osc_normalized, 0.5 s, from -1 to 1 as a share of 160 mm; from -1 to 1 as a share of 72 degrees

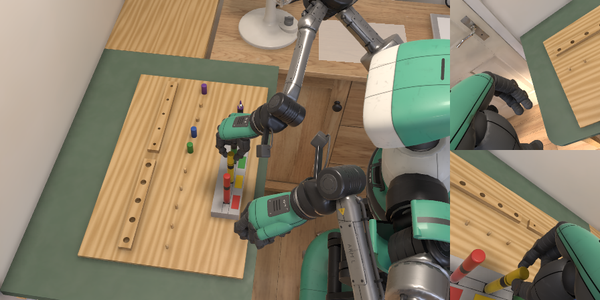R 485 -14 148, 6 -2 -100, 98 -17 6, 4, tips 15 33 124, 16 60 126, 7 45 63, -10 43 56, -22 41 51. L 381 248 279, 0 -1 -100, -99 -15 1, 42, tips 15 -18 124, 23 -75 125, 6 -75 125, -10 -40 66, -21 -39 59. Base. Camera 387 698 1121, 9 -59 -80, -99 -15 0

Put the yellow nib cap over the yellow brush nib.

[0.001, 0.001, -0.012, 0.000, 0.000, 0.000, 0.96, -0.005, -0.076, 0.026, -0.012, 0.076, 0.024, 0.000, 0.000, 0.000, 0.000, 0.000, 0.000, 0.000, 0.000, 0.000, 0.000, 0.000, 0.000, 0.000, 0.000, 0.000, 0.13, 0.000, 0.000, 0.000, 0.000, 0.000, 0.000, 0.000, 0.000, 0.000, 0.000, 0.000, 0.000, 0.000, 0.000, 0.000, 0.000, 0.000, 0.000]
